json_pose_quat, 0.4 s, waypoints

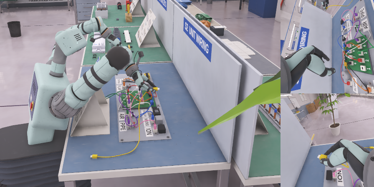R 515 -216 1040, 79 -25 -55, -46 -85 -27, 5, tips 14 27 105, 13 52 106, 5 38 53. L 490 238 1082, 37 19 -91, -53 85 -3, 17, tips 12 -19 104, 13 -60 105, 5 -36 62. Base. Camera -16 -1516 1660, 31 86 -42, 94 -34 -2
{"right": {"position": [0.515, -0.216, 1.040], "rotation": [0.004, -0.837, 0.275, -0.473], "gripper": 0.005, "thumb": [0.014, 0.027, 0.105], "index": [0.013, 0.052, 0.106], "middle": [0.005, 0.038, 0.053]}, "left": {"position": [0.490, 0.238, 1.082], "rotation": [0.208, -0.274, 0.938, 0.043], "gripper": 0.017, "thumb": [0.012, -0.019, 0.104], "index": [0.013, -0.060, 0.105], "middle": [0.005, -0.036, 0.062]}, "base": [0.000, 0.000, 0.000]}

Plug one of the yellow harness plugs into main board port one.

{"right": {"position": [0.514, -0.217, 1.040], "rotation": [0.006, -0.837, 0.276, -0.473], "gripper": 0.000, "thumb": [0.015, 0.033, 0.103], "index": [0.013, 0.046, 0.105], "middle": [0.005, 0.037, 0.054]}, "left": {"rotation": [0.209, -0.274, 0.938, 0.043], "thumb": [0.013, -0.018, 0.104], "index": [0.013, -0.061, 0.105], "middle": [0.005, -0.037, 0.062]}}
